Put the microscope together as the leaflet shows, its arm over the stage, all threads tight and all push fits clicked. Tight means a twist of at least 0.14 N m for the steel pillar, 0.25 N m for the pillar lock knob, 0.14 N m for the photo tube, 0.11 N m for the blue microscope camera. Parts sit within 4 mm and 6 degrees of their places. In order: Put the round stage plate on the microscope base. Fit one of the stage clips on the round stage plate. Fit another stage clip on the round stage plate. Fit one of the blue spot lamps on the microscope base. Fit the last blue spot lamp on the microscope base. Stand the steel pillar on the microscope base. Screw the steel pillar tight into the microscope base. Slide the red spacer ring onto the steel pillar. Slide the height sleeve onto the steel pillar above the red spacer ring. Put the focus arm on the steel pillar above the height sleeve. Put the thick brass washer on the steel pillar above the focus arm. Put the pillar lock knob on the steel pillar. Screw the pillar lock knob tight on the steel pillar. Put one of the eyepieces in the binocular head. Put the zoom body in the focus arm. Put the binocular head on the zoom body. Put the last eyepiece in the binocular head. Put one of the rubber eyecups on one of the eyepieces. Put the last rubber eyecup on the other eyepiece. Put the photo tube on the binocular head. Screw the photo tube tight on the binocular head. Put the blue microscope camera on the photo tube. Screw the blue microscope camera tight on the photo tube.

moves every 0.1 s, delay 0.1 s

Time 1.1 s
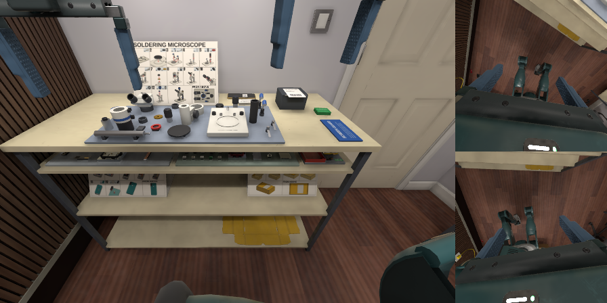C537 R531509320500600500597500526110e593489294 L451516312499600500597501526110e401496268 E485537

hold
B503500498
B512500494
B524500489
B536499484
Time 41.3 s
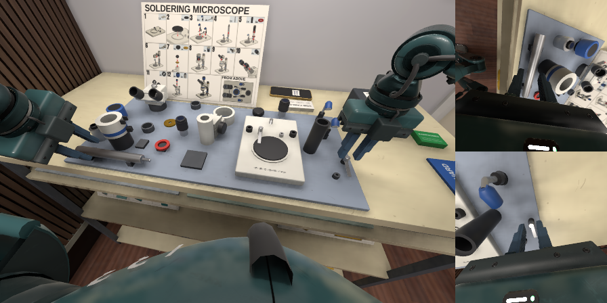C546 R572578318500600500598500481023e621515262 L426571317507591541517458589030e369550250 E510546

R501504501
R501504501
hold
hold
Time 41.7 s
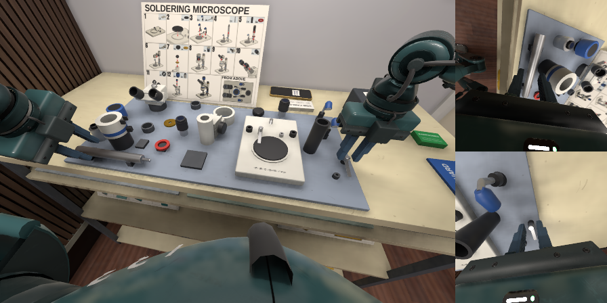C546 R572580319500600500598500481023e621515263 L426571317507591541517458589030e369550250 E510546

hold
R500500500501499500477
hold
R500499500500500500500
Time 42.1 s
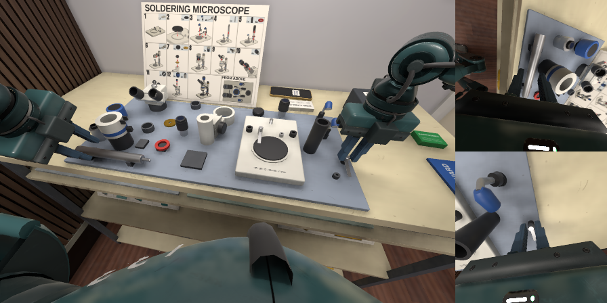C546 R572580319500600500598500482012e621515262 L426571317507591541517458589030e369550250 E510546

hold
R500500500
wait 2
R500497499
R500493499
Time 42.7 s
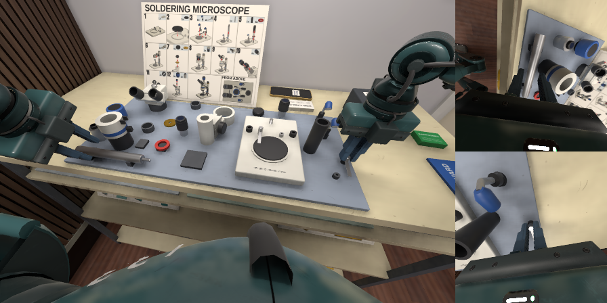C546 R572580319500600500598500482011e621515262 L426571317507591541517458589030e369550250 E510546

R500491499
R500492499
R500495500
hold
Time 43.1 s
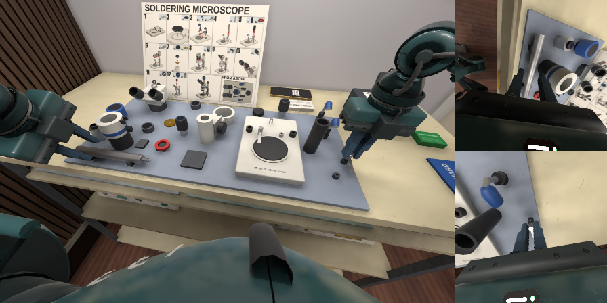C546 R572577318500600500598500482011e621515262 L426571317507591541517458589030e369550250 E510546

hold
hold
R500496500
R499493500
R499489500e497492499
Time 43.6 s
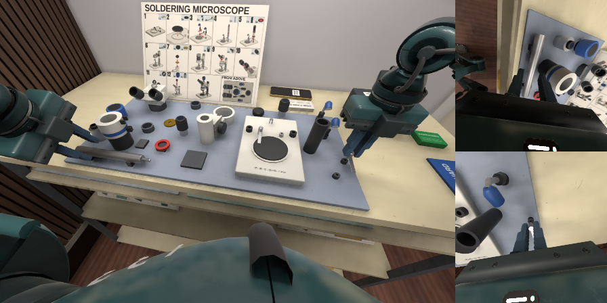C546 R572575318500600500598500482011e621514262 L426571317507591541517458589030e369550250 E510546

R497486500
R491486497
R484488494
R477489494
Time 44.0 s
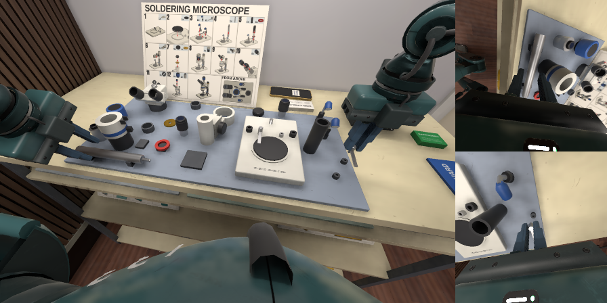C546 R569570317500600500598500481011e620511262 L426571317507591541517458589030e369550250 E510546

R472491495
R470494498
R471495502
R471498505e480490517
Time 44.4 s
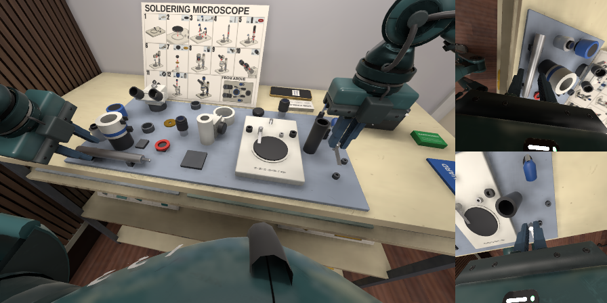C546 R557566316500600500598500482011e615507266 L426571317507591541517458589030e369550250 E510546

R470500507e478491517
R470501508e478494518
R472500509e478496518
R477500514
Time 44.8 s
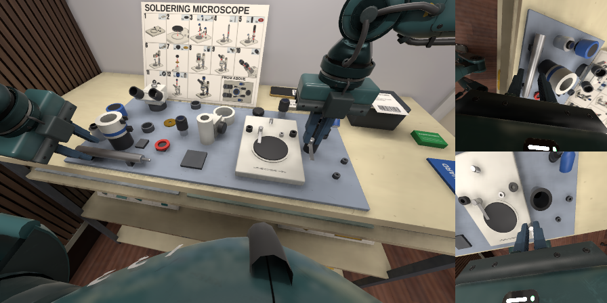C546 R544566319500600500598500482011e606504274 L426571317507591541517458589030e369550250 E510546

R483501520
R489501526
R494501529500500500500
R497503528
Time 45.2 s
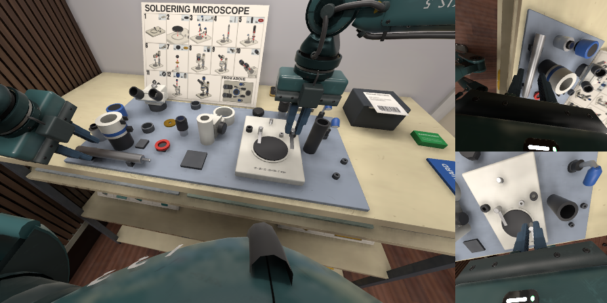C546 R538566328500600500598500482011e597504281 L426571316507591541517458589030e369550250 E510546

R498505524
R499508516
R499511507
R499510502
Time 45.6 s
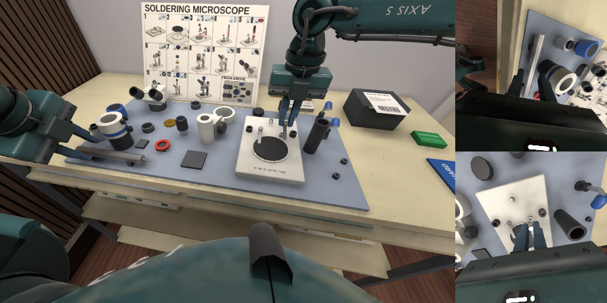C546 R537569337500600499598500481011e592508286 L426571316507591541517458589030e369550250 E510546

R499508500e499500500
R500505499
hold
hold
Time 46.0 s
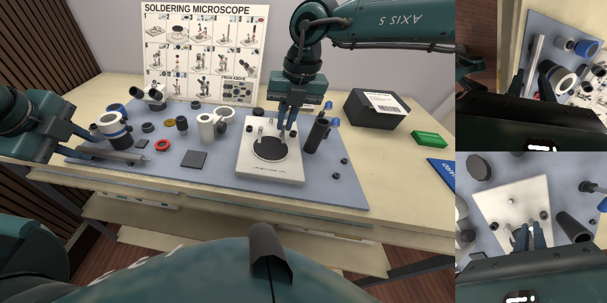C546 R537572337500600500598500482011e591508287 L426571316507591541517458589030e369550250 E510546

hold
R500500501
R499501501
R499502501
hold
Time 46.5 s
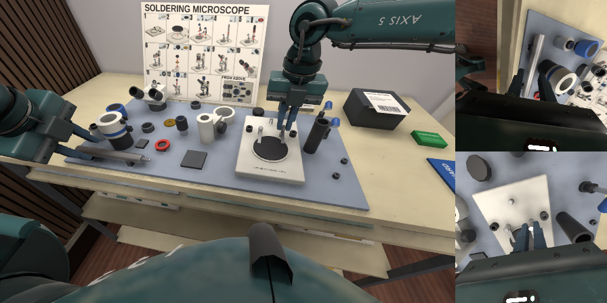C546 R536572337500600500598500481011e591508287 L426571317507591541517458589030e369550250 E510546

hold
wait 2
R500502500
R500504500
R500504500
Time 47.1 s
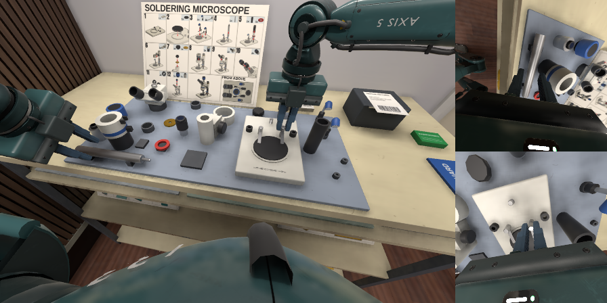C546 R536573338500600500598500481011e591508287 L426571316507591541517458589030e369550250 E510546

R500505500
hold
hold
R501504500
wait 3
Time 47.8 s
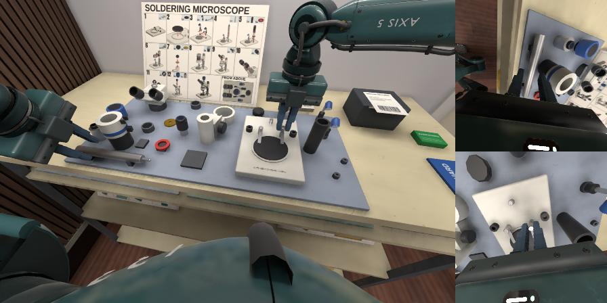C546 R536573338500600500598500482011e591509287 L426571317507591541517458589030e369550250 E510546

R501504499
R500504499
R499504499
R499504500
R500504501
hold
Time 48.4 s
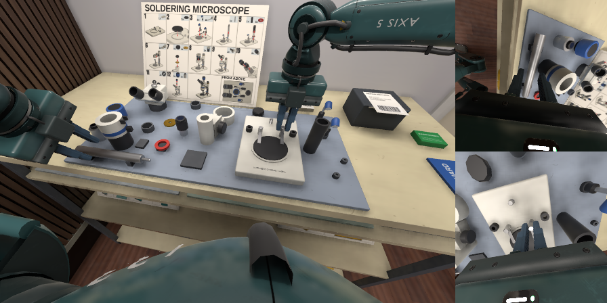C546 R536573338500600500598500481011e591509287 L426571317507591541517458589030e369550250 E510546

R499504501
R500504502
R501504502
R502504502
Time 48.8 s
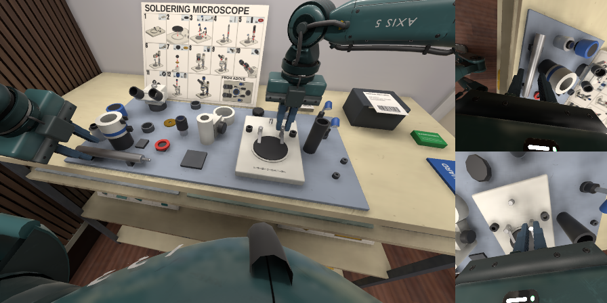C546 R536573338500600500598500481011e591509288 L426571317507591541517458589030e369550250 E510546

R502504501
R503504500
R503504499
R503505498
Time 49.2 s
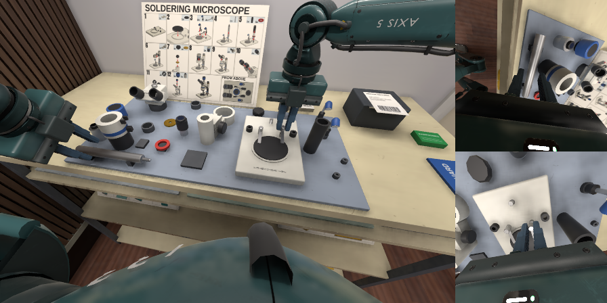C546 R536573338500600500598500482011e592509287 L426571317507591541517458589030e369550250 E510546

hold
R502504497
R501504497
R501504498
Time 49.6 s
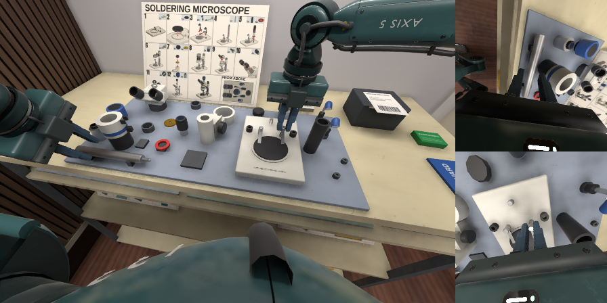C546 R537573337500600500598500482011e592509287 L426571317507591541517458589030e369550250 E510546

R501502500
R501502500
R501503500500500500500
R501504500
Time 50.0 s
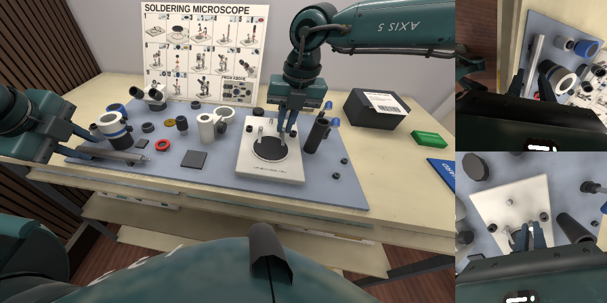C546 R537574337500600500598500482011e592509287 L426571317507591541517458589030e369550250 E510546

R500505500
R500505500500500500500
R500505499
R500505500
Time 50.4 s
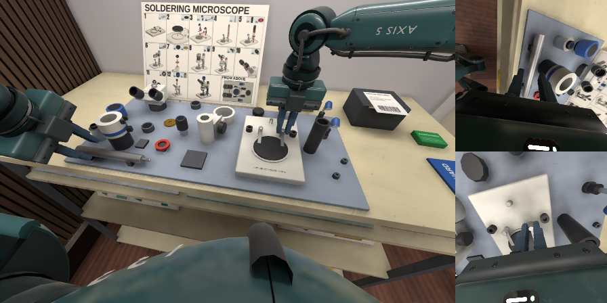C546 R537575337500600500598500482011e592510287 L426571317507591541517458589030e369550250 E510546

R500506500
R500507500
hold
R500508499
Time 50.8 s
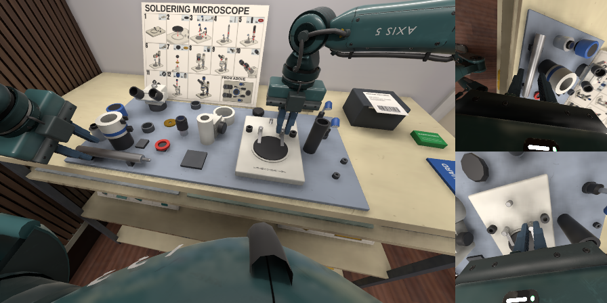C546 R537575338500600501598501482011e592510287 L426571317507591541517458589030e369550250 E510546

hold
hold
R501507499
R500500501500500500500
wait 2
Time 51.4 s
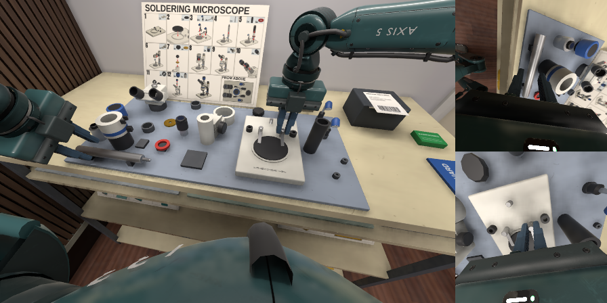C546 R537575338500600501598500482011e592510287 L426571317507591541517458589030e369550250 E510546

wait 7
R500499501
hold
hold
hold
hold
hold
hold
R501498500
hold
R500500500
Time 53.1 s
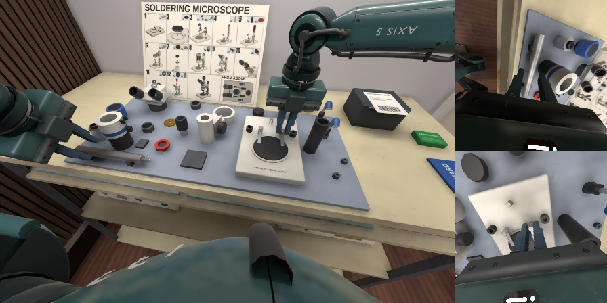C546 R537575337500600501598501482011e592510287 L426571317507591541517458589030e369550250 E510546

hold
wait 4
R500499501
R500498501
R500496501500500500500
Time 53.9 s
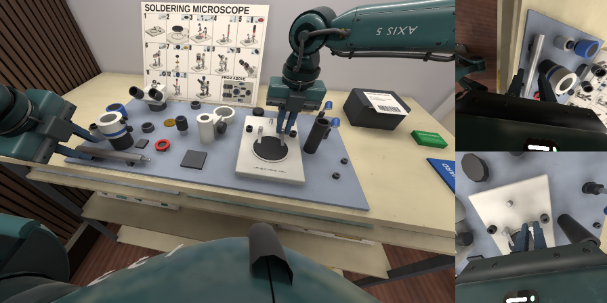C546 R537575337500600501598500482011e592510287 L426571317507591541517458589030e369550250 E510546

R500494501
R499495500499500500500
R499496500
hold
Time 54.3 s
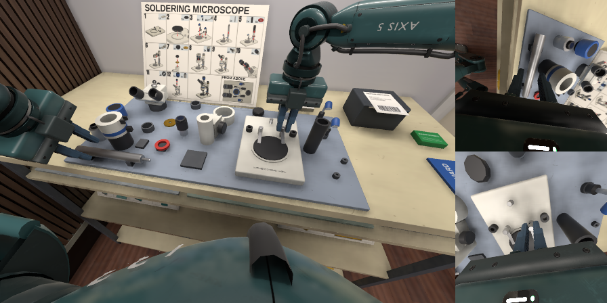C546 R537573338500600500598500482011e592509287 L426571317507591541517458589030e369550250 E510546

hold
R500500499
hold
hold
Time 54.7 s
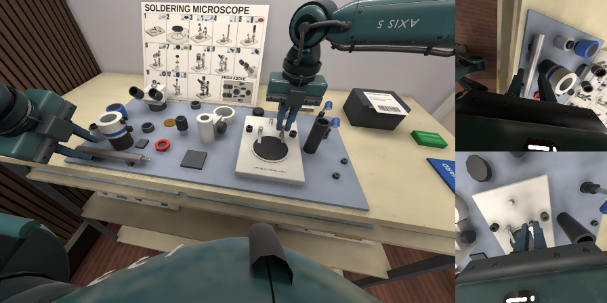C546 R536573337500600500598500482011e592509287 L426571317507591541517458589030e369550250 E510546

R501500500501500499500
R501501500503500499500
R501501499504500499500
R501500499504500499500
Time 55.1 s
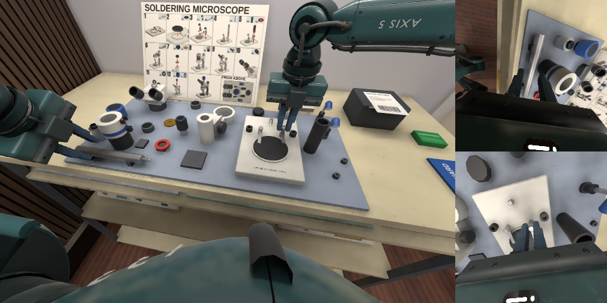C546 R537573337500600502598500482011e592509287 L426571317507591541517458589030e369550250 E510546

R501500500
hold
hold
R500500502
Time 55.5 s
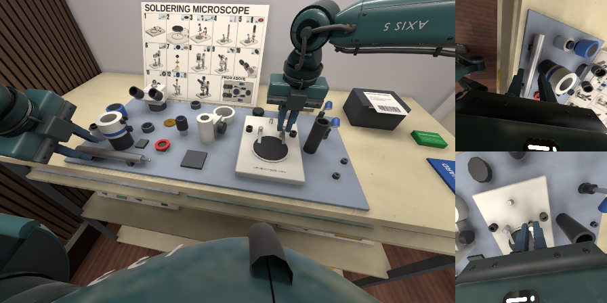C546 R537573337501600506598500482011e593508286 L426571317507591541517458589030e369550250 E510546

R500501503
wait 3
R500502500
R500503500
R500504500
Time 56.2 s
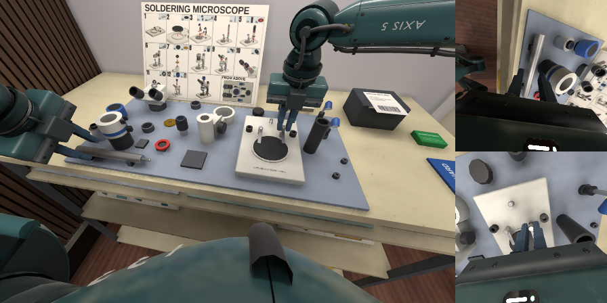C546 R537573338501600506598500482011e593508286 L426571317507591541517458589030e369550250 E510546

hold
R500504500500500500500
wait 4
R499504500
hold
R500504501
R500504502
hold
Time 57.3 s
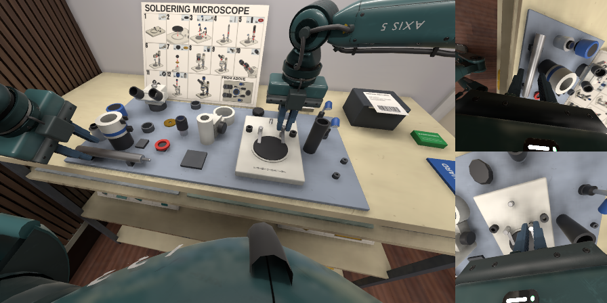C546 R537573338502600506598500482011e593508286 L426571317507591541517458589030e369550250 E510546

R501504501
R502504500
hold
R503504500
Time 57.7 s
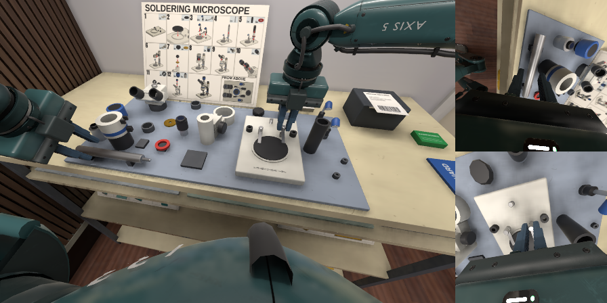C546 R537573338501600506598500482011e593508286 L426571317507591541517458589030e369550250 E510546

R503504498
R502504498
R501504498
R500505497
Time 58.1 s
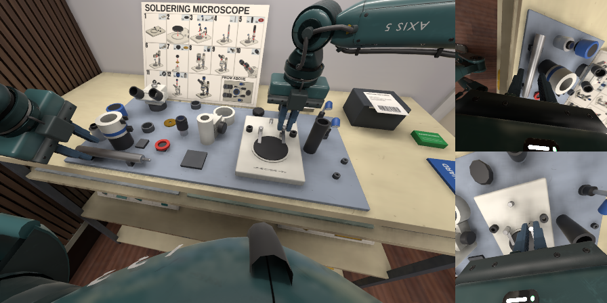C546 R537573338501600507598501482011e594508286 L426571317507591541517458589030e369550250 E510546

hold
R499504498
R500504499
hold
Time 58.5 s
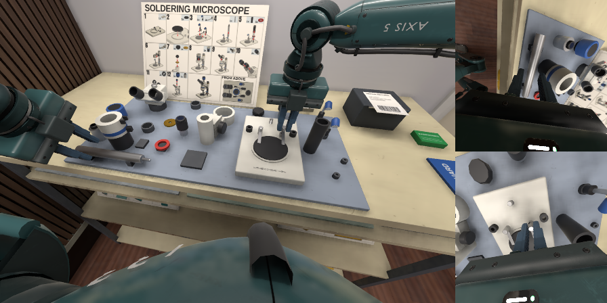C546 R537573338501600507598500481011e593508286 L426571317507591541517458589030e369550250 E510546

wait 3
R499505500
hold
R498504501
R498504503
hold
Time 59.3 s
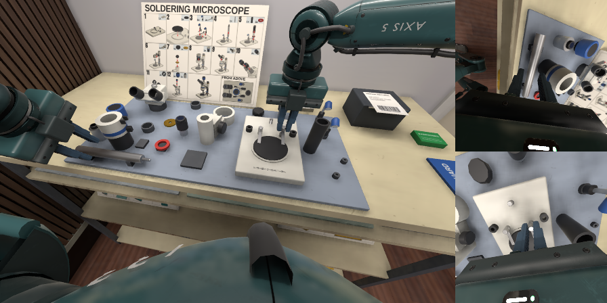C546 R537573338502600506598499481011e593508286 L426571317507591541517458589030e369550250 E510546

R498504503
R499504504
hold
R500504502
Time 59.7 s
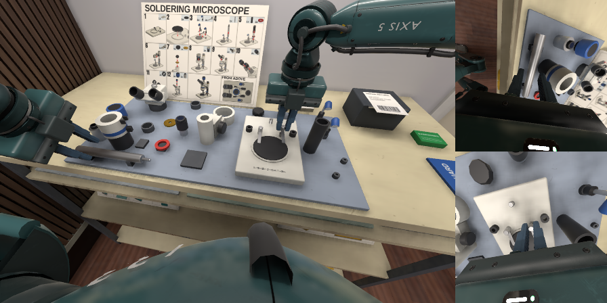C546 R536573339502600505598499481011e592509287 L426571317507591541517458589030e369550250 E510546

R501504500
hold
hold
R500504500
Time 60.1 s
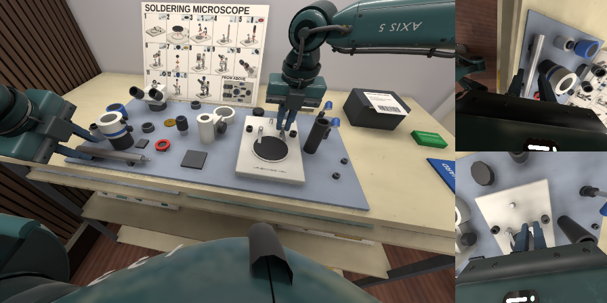C546 R537573339501600506598500482010e592509287 L426571317507591541517458589030e369550250 E510546

R500505500
hold
R501506500
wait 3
R501505500
hold
hold
R501504500
hold
hold
R502505499
R503505498
R504504497
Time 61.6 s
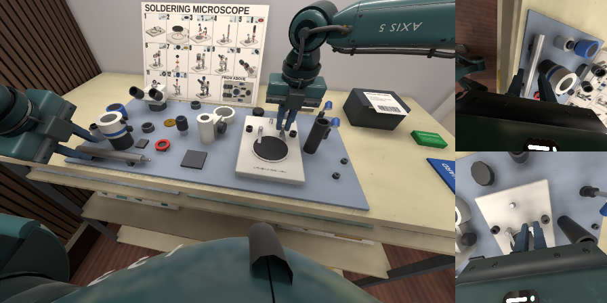C546 R537573339501600506598500482011e593509287 L426571317507591541517458589030e369550250 E510546

R505505496
R503505496
hold
R501504496
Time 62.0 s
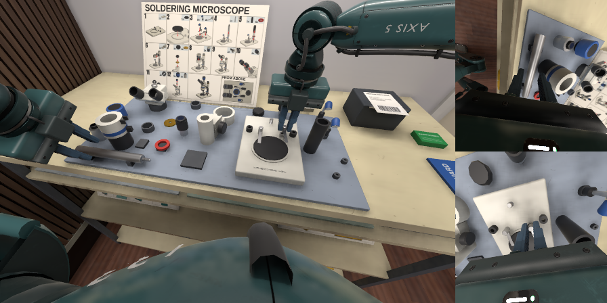C546 R538573338501600507598500482011e594509286 L426571317507591541517458589030e369550250 E510546

R499505496
hold
R498504498
R496504498499500500500
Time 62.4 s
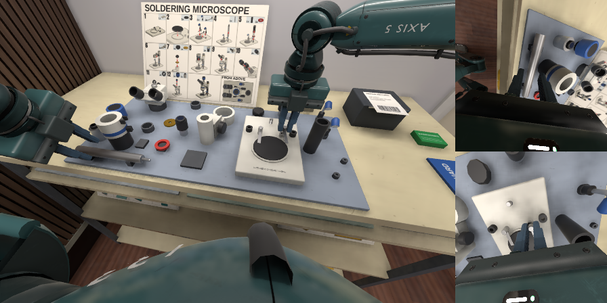C546 R537573338502600507598500481011e594509286 L426571317507591541517458589030e369550250 E510546

R495505499
hold
R497504500
R499501500
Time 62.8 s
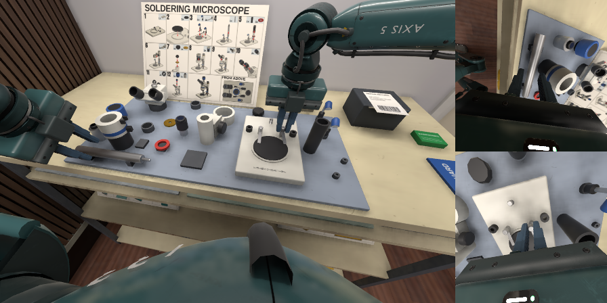C546 R536574338502600506598499481011e593509286 L426571317507591541517458589030e369550250 E510546

R499502500
R499503500500500500500
R500505500
R500505500
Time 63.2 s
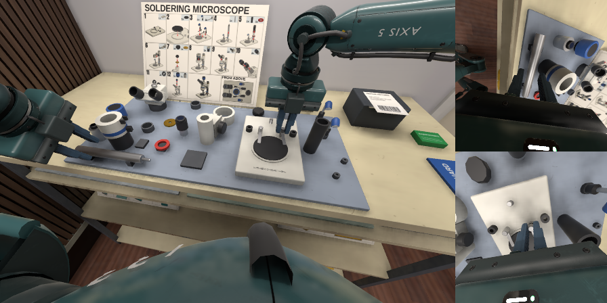C546 R536575338502600506598499481011e593509287 L426571317507591541517458589030e369550250 E510546

R500504500
R500505500
R500505500500500499500
R500506500
